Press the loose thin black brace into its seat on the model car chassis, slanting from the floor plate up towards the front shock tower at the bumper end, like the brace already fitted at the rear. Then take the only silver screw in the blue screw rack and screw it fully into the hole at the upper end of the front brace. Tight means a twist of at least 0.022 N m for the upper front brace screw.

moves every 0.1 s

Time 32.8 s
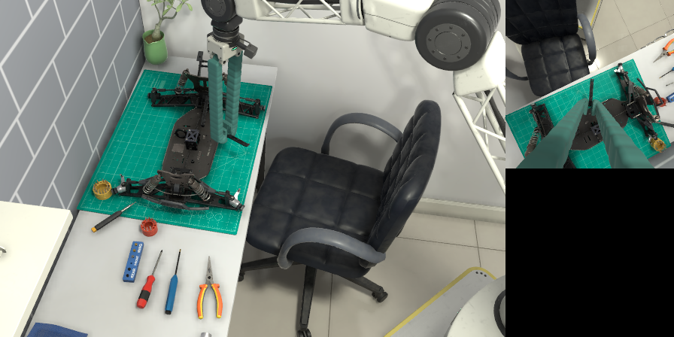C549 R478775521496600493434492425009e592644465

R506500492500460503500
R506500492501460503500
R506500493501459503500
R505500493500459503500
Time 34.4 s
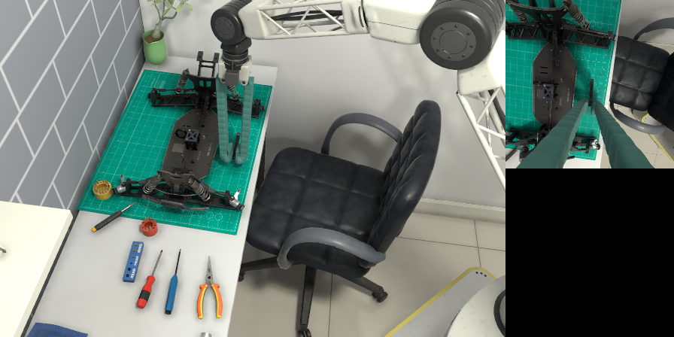C549 R485788511498599487599500484009e594643464

R501505498
hold
hold
R500503500
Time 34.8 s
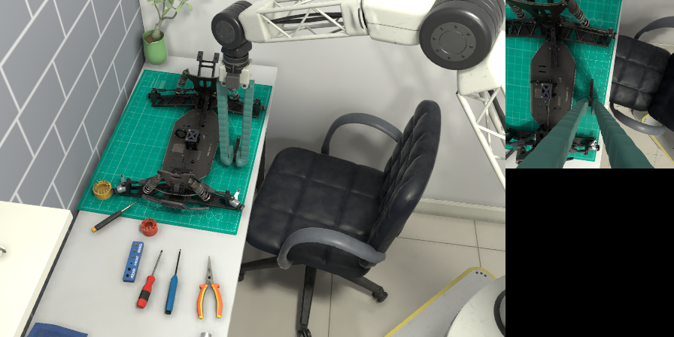C549 R486790511498599487599500485009e594643464

R500505500
R500506500
R500504501
hold
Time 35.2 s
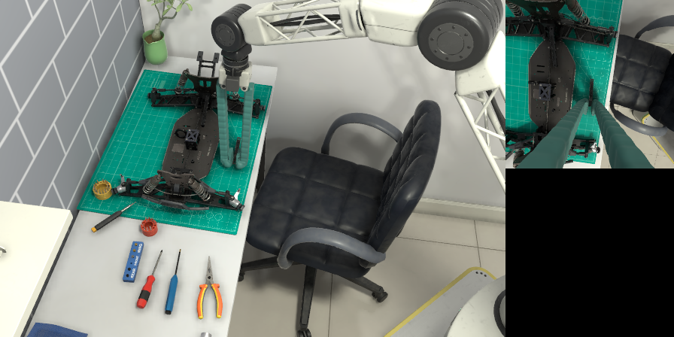C549 R486793511498599487599500484009e593643465

R501501500
hold
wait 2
R500500500
R500501500
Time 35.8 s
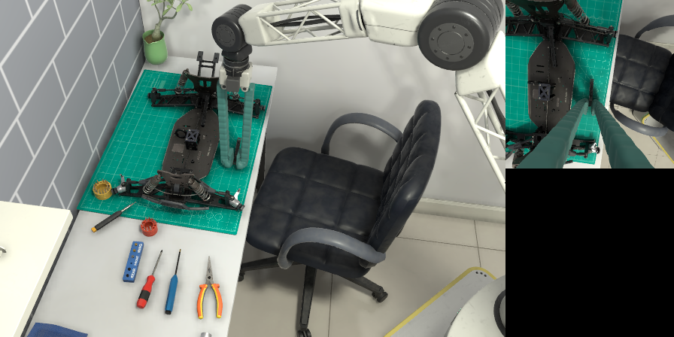C549 R486793511498599487599500484009e593643465

R500502500
hold
R500501500
R500501500
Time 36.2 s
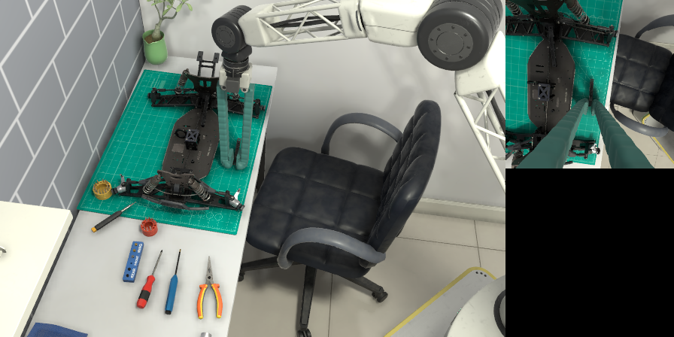C549 R486793511498599487599500484009e593643465

R500502500
R500502500
R500500500
hold
hold
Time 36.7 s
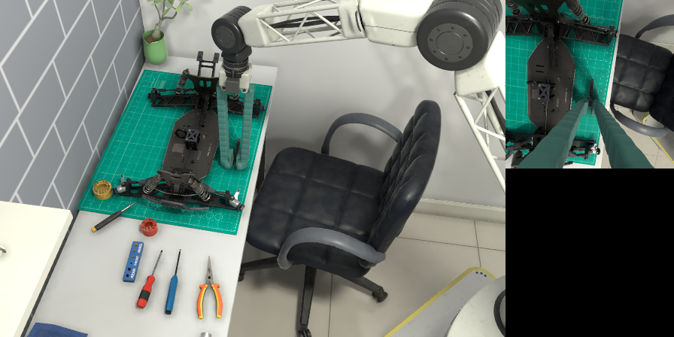C549 R486794511498599487599500484009e593644465

hold
hold
hold
R500500500500500500512
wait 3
R501500500
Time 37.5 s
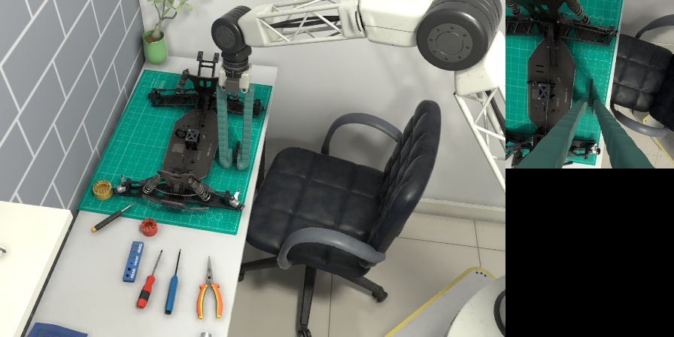C549 R486794511498599487599500484020e593644465

hold
hold
hold
R500495500
R500490500
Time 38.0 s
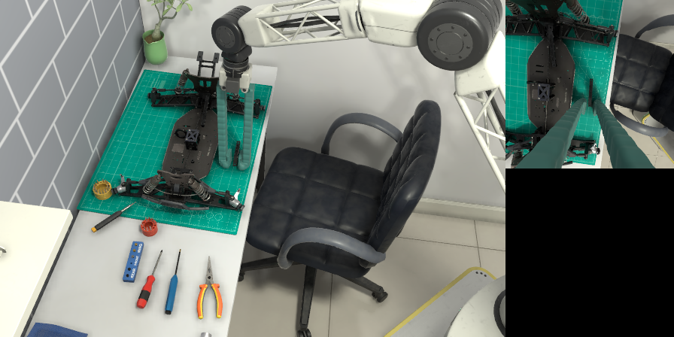C549 R486793511498599487599500484022e593643465

R500486501504500499500
R501485504509500498503
R502486512516499497500
R503490521521499497504
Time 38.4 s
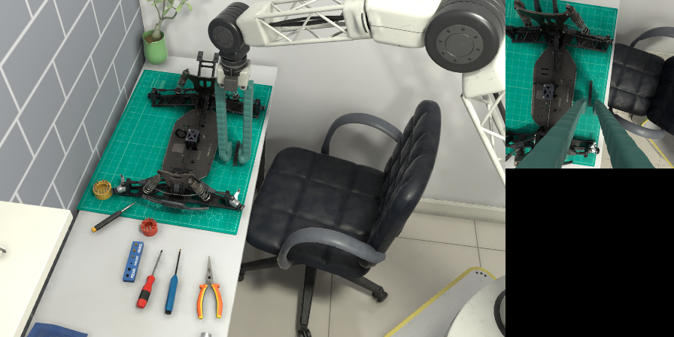C549 R486788512500600496599500484022e595640458

R503492521520499497500
R502493517515499498500
R501497513510500498500
R501497510507500499500
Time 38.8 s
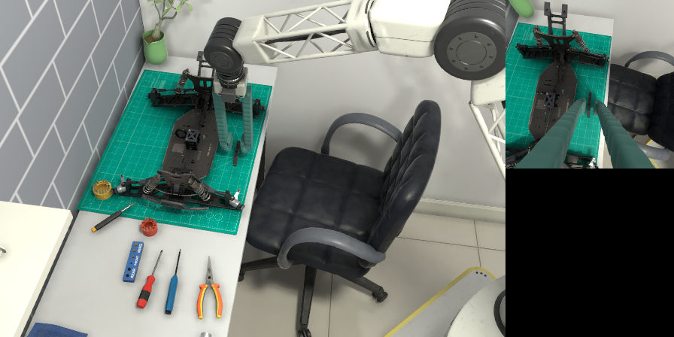C549 R487785521503598521599500486026e595637451

R501498505
R501499501
hold
hold
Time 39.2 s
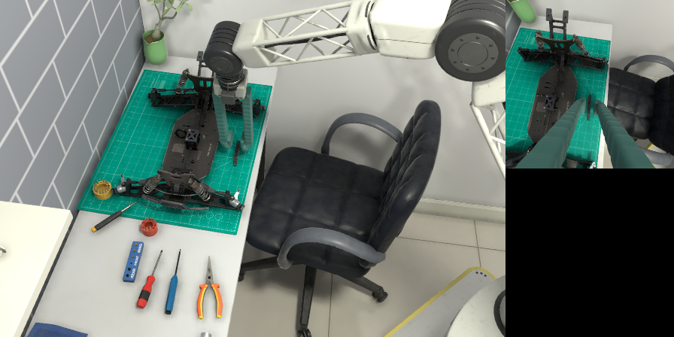C549 R487784522503597524599500486026e595637450

R500509500500498500500
R500518501500496500500
R500519501
R499512500500499500500
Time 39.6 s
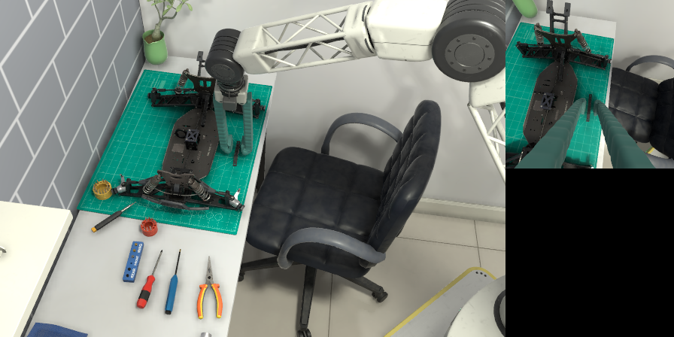C549 R487790522502597524599500489026e594638450

R500509499
R500507500
hold
hold
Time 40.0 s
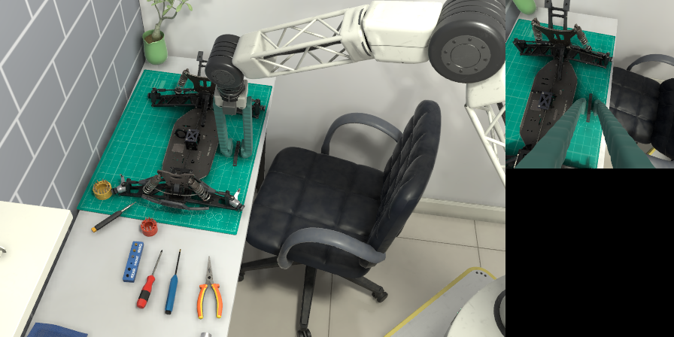C549 R487793522503597524599500489026e593639451

hold
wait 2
R500501500
hold
R500502500
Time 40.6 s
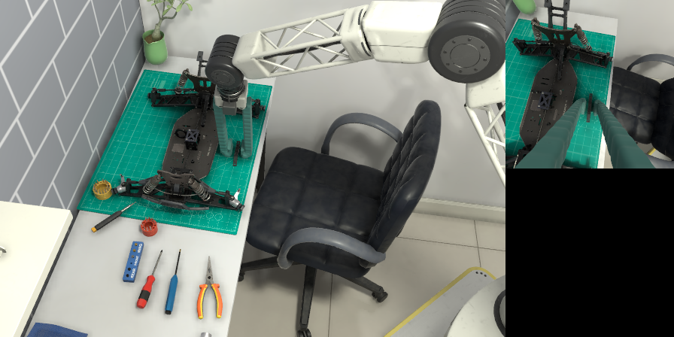C549 R487793522503597524599500489026e593639451

hold
R501502500
R500500500
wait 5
R501500500500500500490
R501500500500500500490
R500500500500500500474
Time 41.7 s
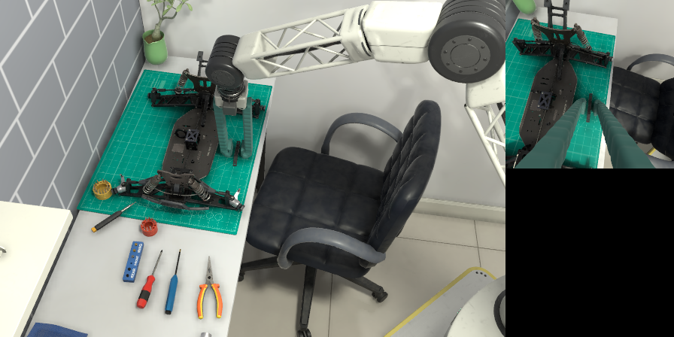C549 R487793522503597524599500489025e593639451

hold
hold
hold
hold
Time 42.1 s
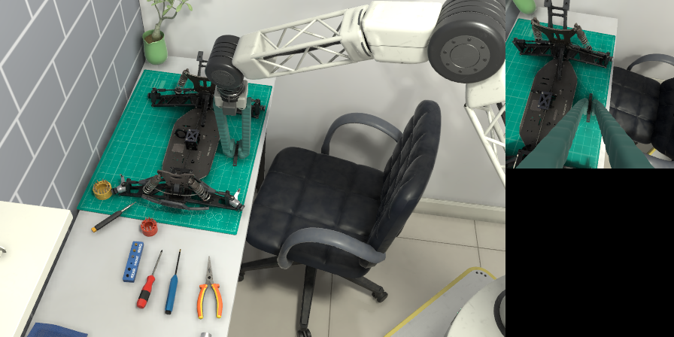C549 R487793522503597524599500489010e593639451

hold
hold
hold
hold
hold
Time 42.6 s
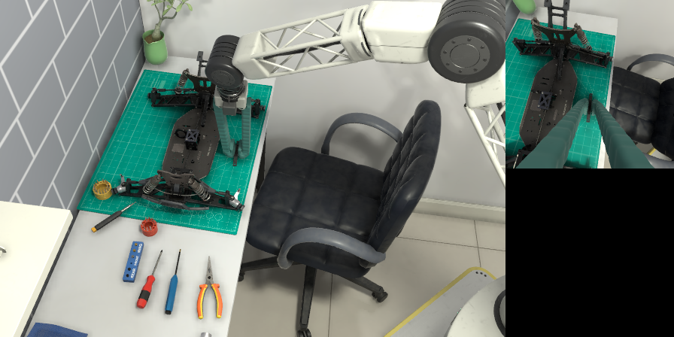C549 R487793522503597524599500489009e593639451

R501493500
R501485500
R500474500499500500500
R499468499497500500500
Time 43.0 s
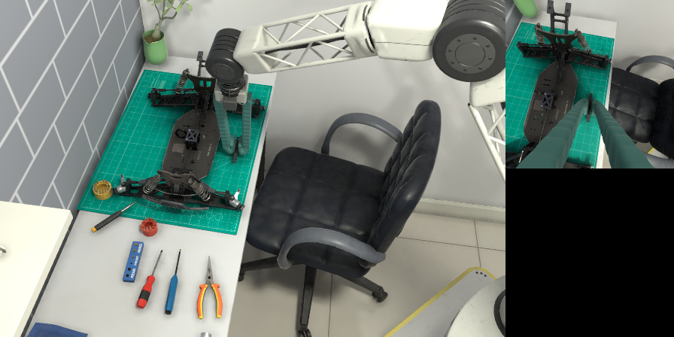C549 R487787522502597524599500490009e595637450

R496461497493501501500
R490459493489501502500
R479468486486501502500
R467480480486502501500
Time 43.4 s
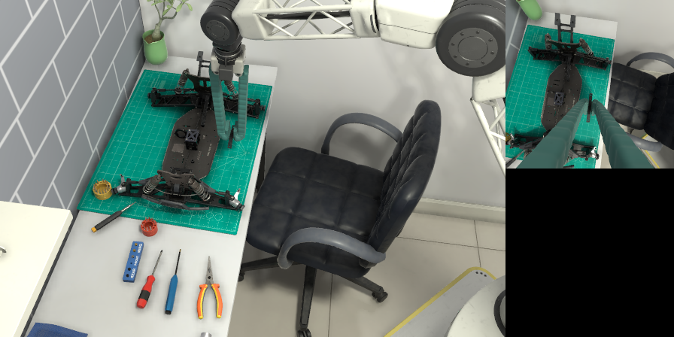C549 R482771519500599511599501488009e596638454

R460489476486502501500
R459494475487502502500
R458502476488501503500
R459510477489501502500
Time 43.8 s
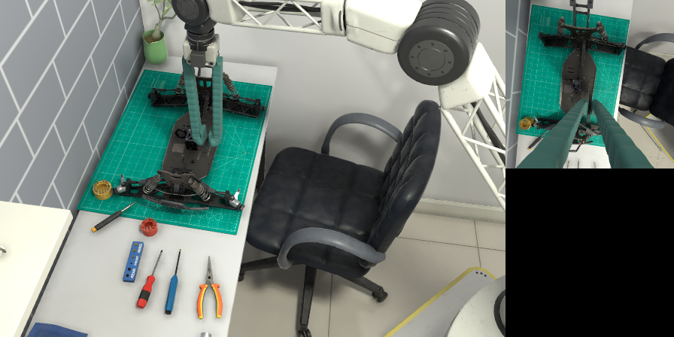C549 R465768508499600493599500486009e582650461

R466516481492501501500
R476519485
R487518490499500502500
R495515493
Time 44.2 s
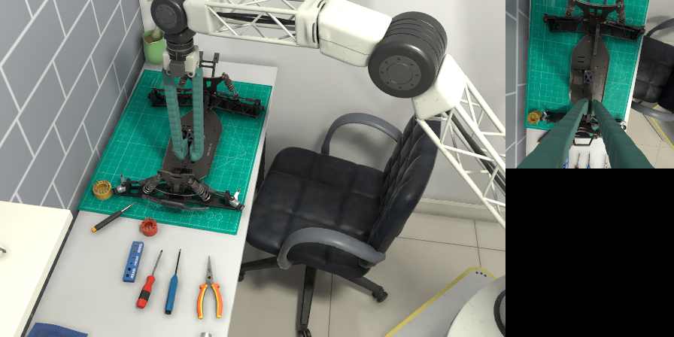C549 R455774502499599486599499485009e572659463

R500509497
hold
hold
hold
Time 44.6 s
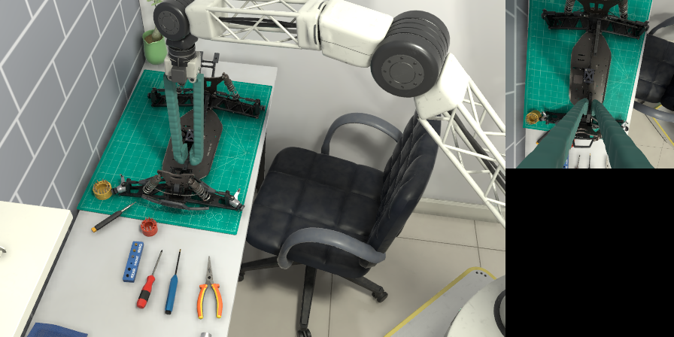C549 R454778501498599486599500485009e573658463

R500501500
R500503500
R500506500
R500508500
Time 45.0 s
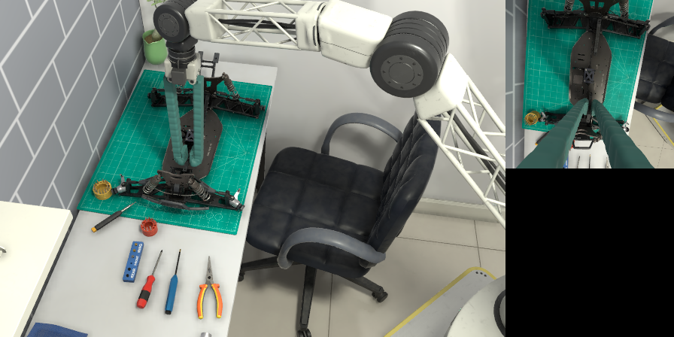C549 R454780501498599486599500485009e573659463

R500507500
R500505500
hold
hold
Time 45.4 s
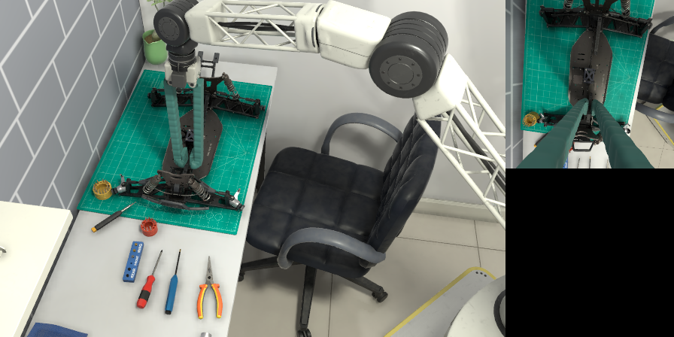C549 R454782501498599486599500485009e573659463

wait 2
R500501500
R500502500
R501502500
R501502500
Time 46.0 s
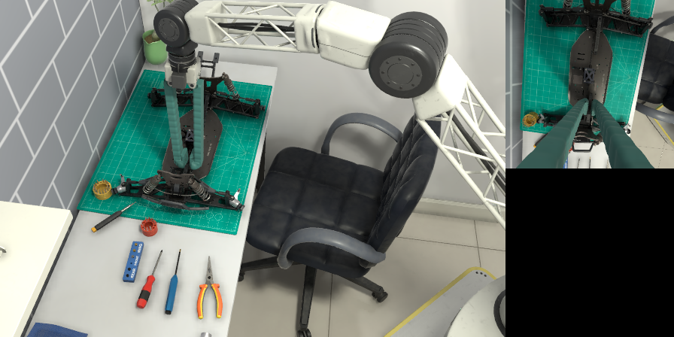C549 R454782501498599486599500485009e573659463

hold
R500502501
hold
R500502500
R500500500
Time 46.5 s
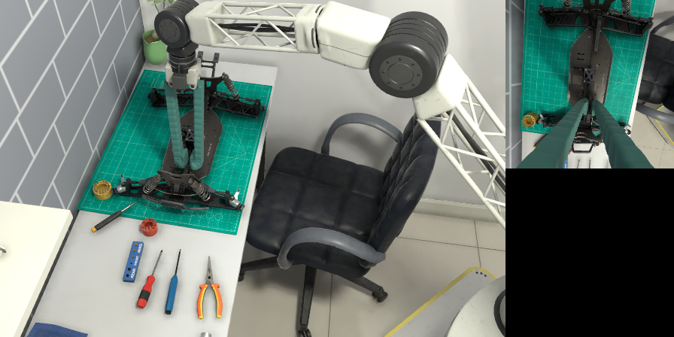C549 R454783501498599486599500485009e572659463

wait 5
R500502500
R500504500
R500505500
R500507500
R500508500
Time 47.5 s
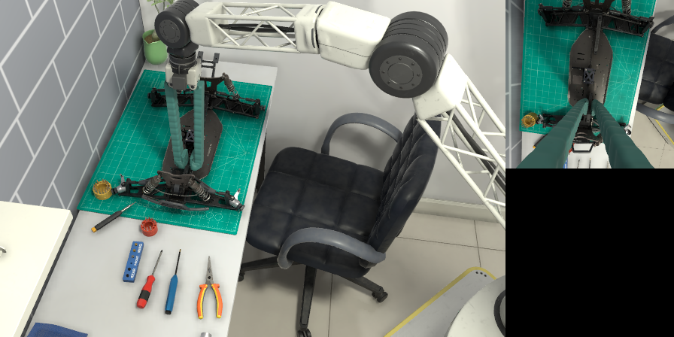C549 R454784501498599486599500485009e572659463

R500508500
hold
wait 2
R500504501
R500502501
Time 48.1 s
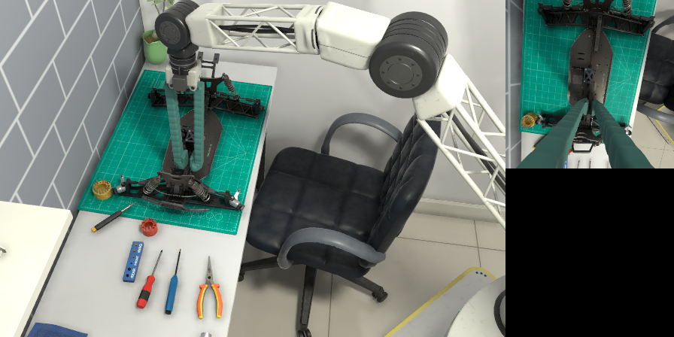C549 R454784501498599486599500485009e572659463

R500500501
R500499500
hold
R501501500
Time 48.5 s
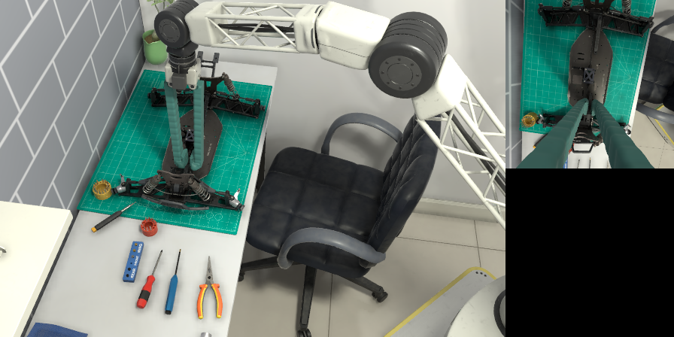C549 R454783501498599486599500485009e572659463

hold
hold
R501500500
R501499500
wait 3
R500500500500500500513
hold
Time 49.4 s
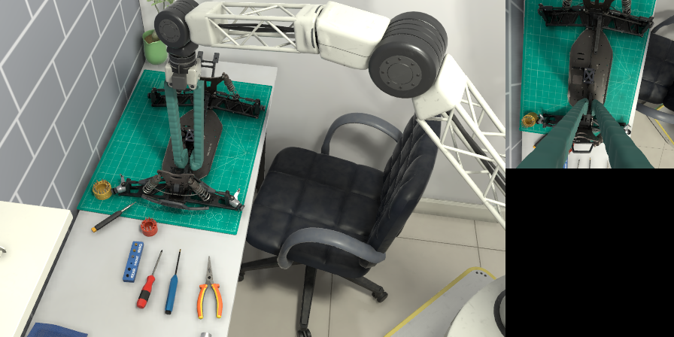C549 R454783501498599486599500485009e572659463

hold
hold
hold
hold
hold
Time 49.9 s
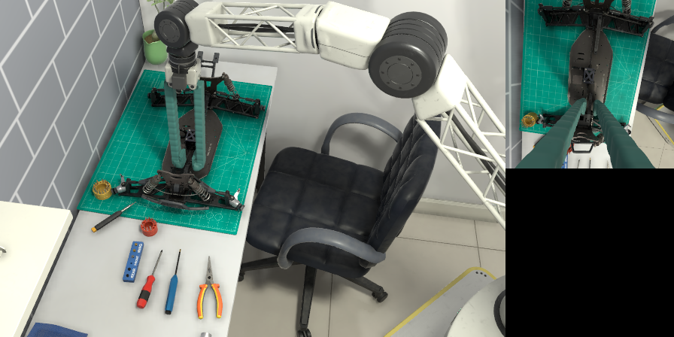C549 R454783501498599486599500485022e572659463

hold
R501493501
R501484500
R501474500
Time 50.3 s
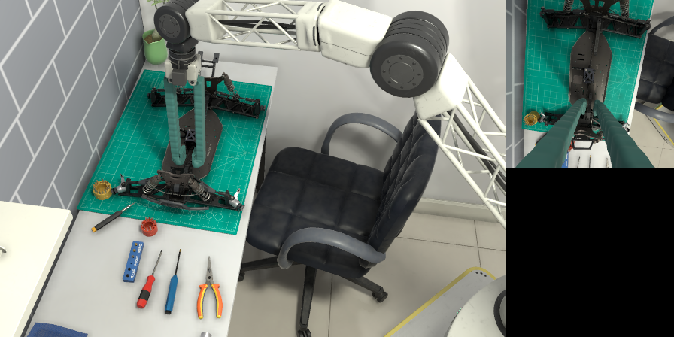C549 R454779501498599486599500485022e573659463

R500468500500502500500
R500458500498515503500
R499453499496529505497
R498457496493539507500
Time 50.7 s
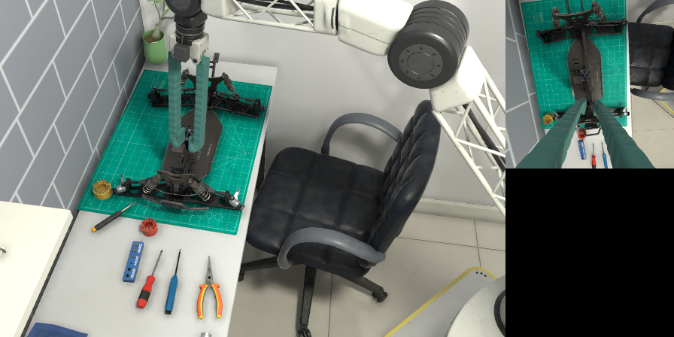C549 R454761501489598485590504457022e580652462

R494471489490543507500
R489481480488545507500
R484489472486544507500
R482494467484543507500
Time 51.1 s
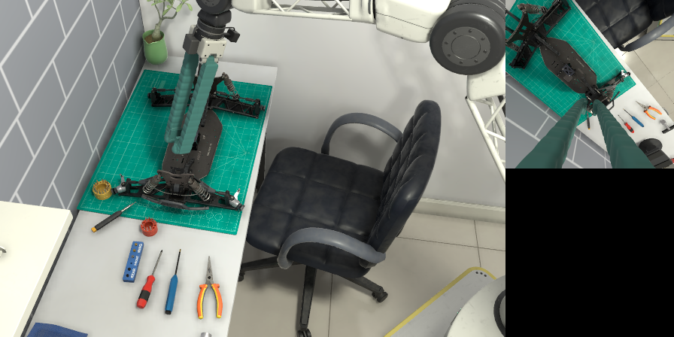C549 R449754491468593481545497411019e595639456

R483494468481543506497
R482494467479542506500
R482494468477540506500
R482493467474539506500
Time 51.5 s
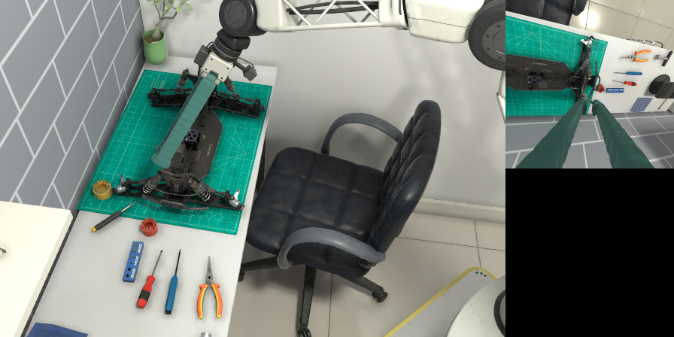C549 R441751477448583479488468406016e607630448

R482494467472538506500
R482494466470536505500
R482494467469534505497
R483495470469530505500
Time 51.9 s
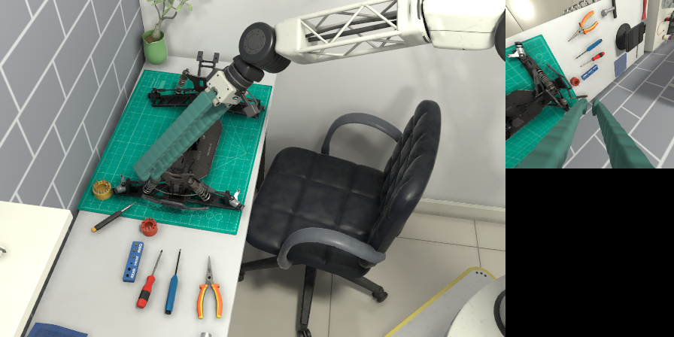C549 R434749464433571478452436440016e614625442

R485494472471526505500
R486495474472522504500
R487496475472519504500
R487496477473518504500
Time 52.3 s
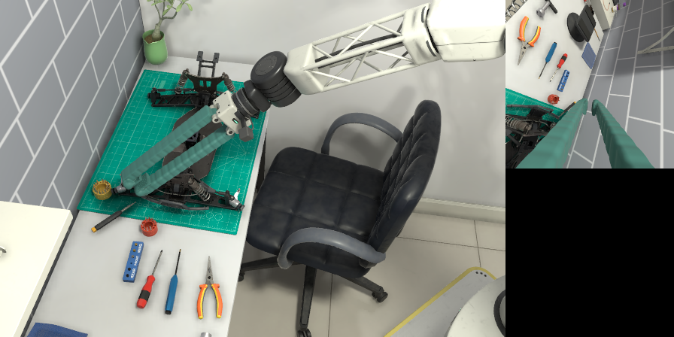C549 R428747453421557477443418490013e616623438

R487495477472518504500
R487495476471517504500
R487495476469516504497
R485494475466516505500
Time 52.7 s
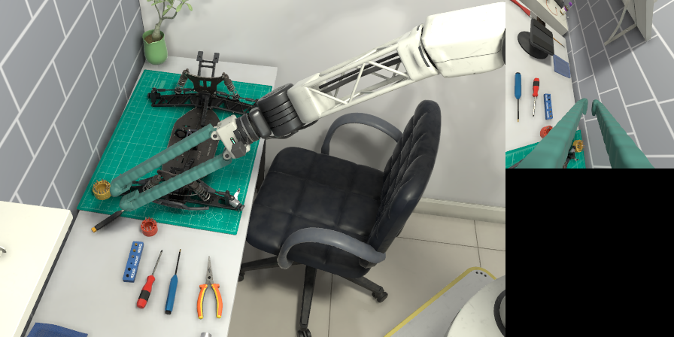C549 R422745441412542477453425546013e614624435

R484494472463516505500
R485499473460515506500
R488505478457514506500
R492518487455512507500
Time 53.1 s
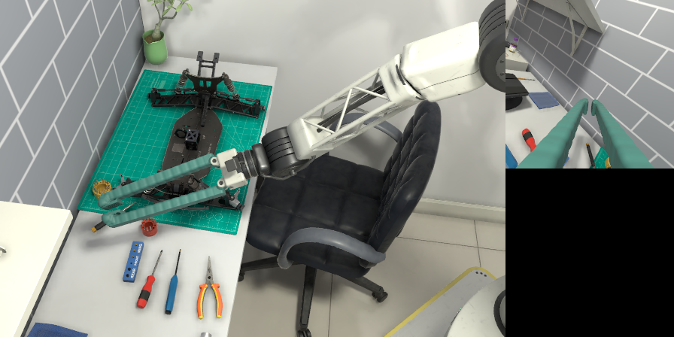C549 R416746431405523479472465589010e605628432

R496530494455510507500
R498537500466507506500
R500534501481503504503
R501527501492501503500
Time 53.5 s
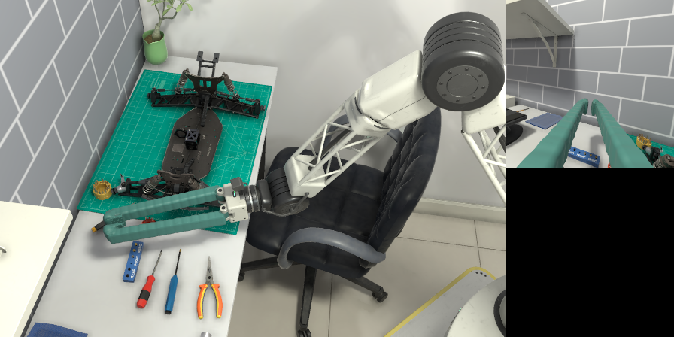C549 R416761430402509481482503598010e585640434

R500521501
R500513500500499500497
hold
hold
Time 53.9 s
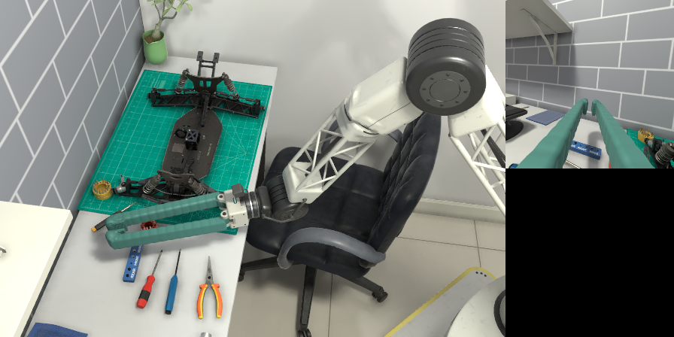C549 R416765430402508481481504598009e580645436

R500500500500500500500
hold
hold
hold
R500506500
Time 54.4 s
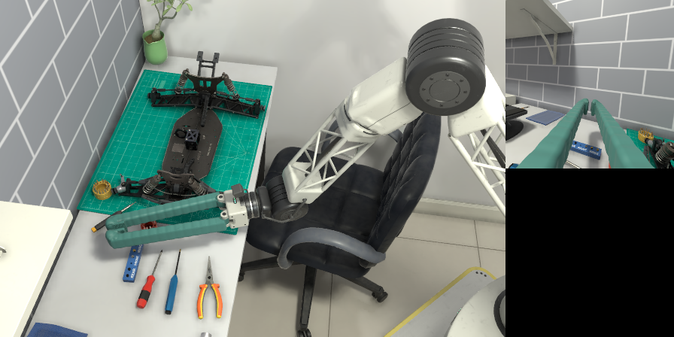C549 R416766430402508481481504598008e580645436

R500514500
R500524500
R500529500
R500528500
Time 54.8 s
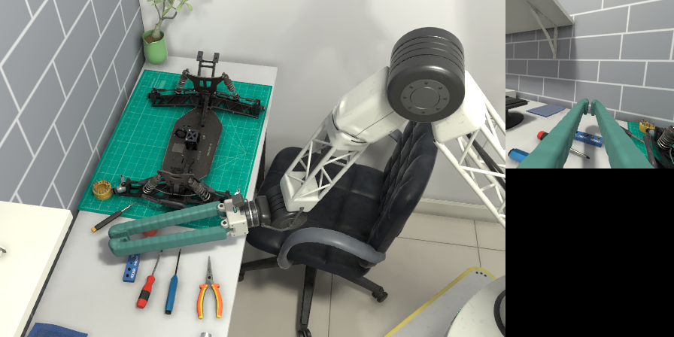C549 R416776430402508481481504598008e574650438

R500522499
R501520499
R500521500
R500518500
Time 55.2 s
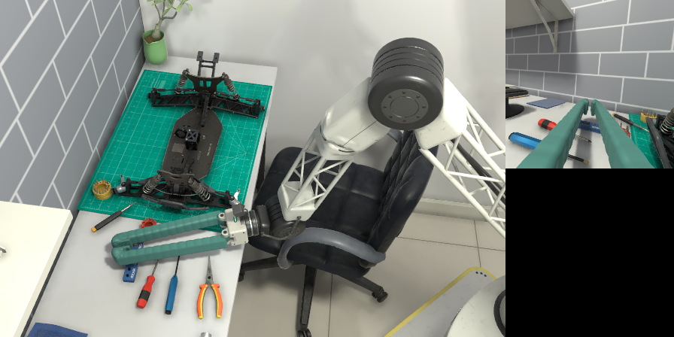C549 R416785430402508481481504598008e567657439

R500514500
R500509500
R500506500
hold
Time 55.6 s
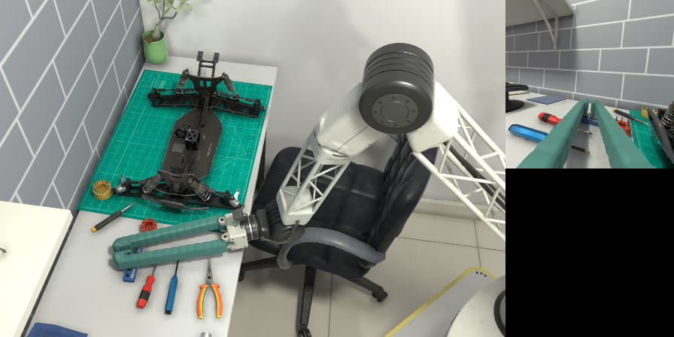C549 R416789430402508481481504598008e563660440

hold
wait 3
R501500500
R501501500
R500501500
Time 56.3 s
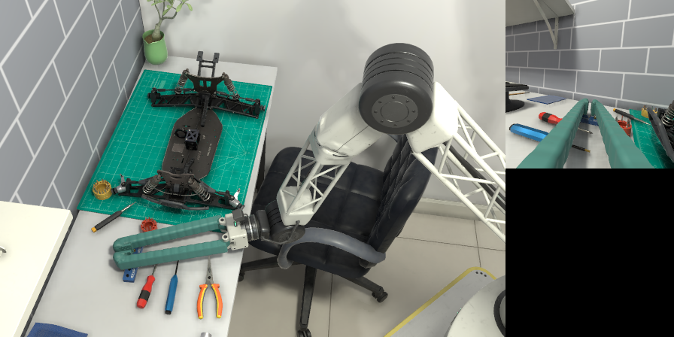C549 R416789430402508481481504598008e563660440

R500501500
R500501500
R500501501
R500501501
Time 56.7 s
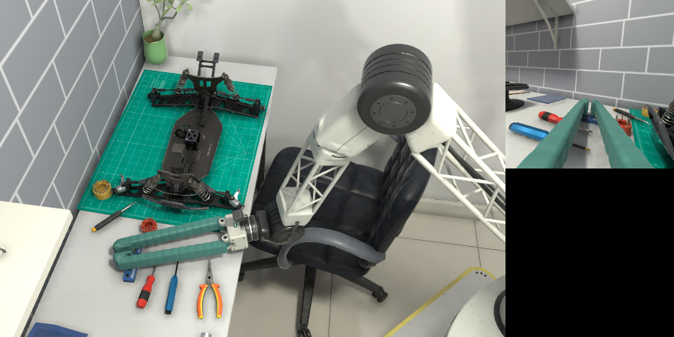C549 R416790430402508481481504598008e563661440

R500501500
hold
R500501500
hold
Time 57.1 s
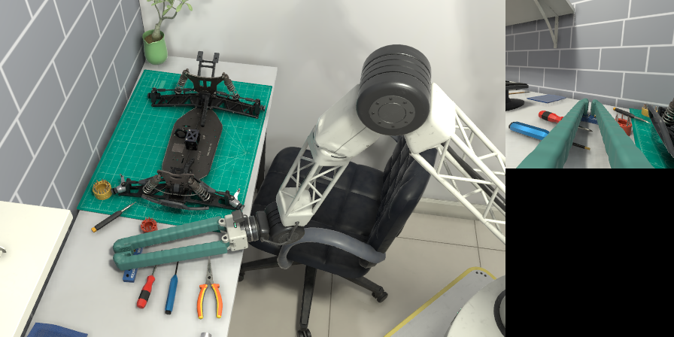C549 R416790430402508481481504598008e562661440

R501501500
R500500500
hold
hold
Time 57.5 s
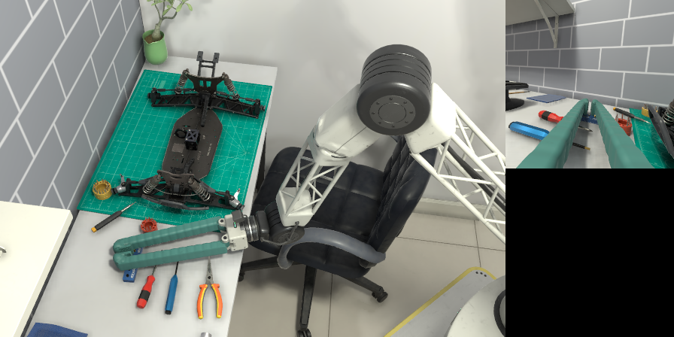C549 R416790430402508481481503598008e562661440

hold
hold
hold
R501500500
